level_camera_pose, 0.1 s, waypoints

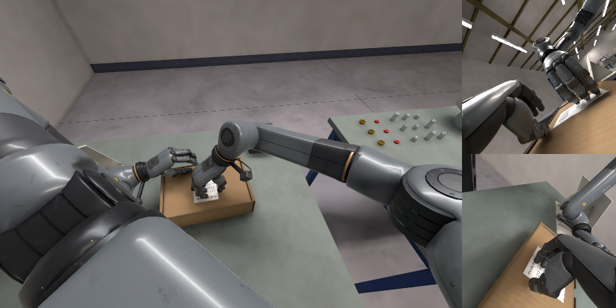R -59 513 281, 12 99 2, -97 12 -20, 30, tips 16 23 123, 26 69 125, 6 70 124, -15 71 121. L -135 503 373, 75 58 33, -52 82 -26, 24, tips 16 -23 123, 25 -64 124, 6 -64 124, -13 -40 66. Base. Head 36 50. Camera 617, 0 77 64, 100 0 0
R485628320512599502403512480030t500500500i500500500m500500500r500500500 L466626343575558533448582474024t500500500i500500500m500500500r500500500 B500500500 E500500

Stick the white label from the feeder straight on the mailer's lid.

R485630320513599502403513480036i501512501m500499500 L466626344574558534448582474033t498510501i500497500m500496500 E496500
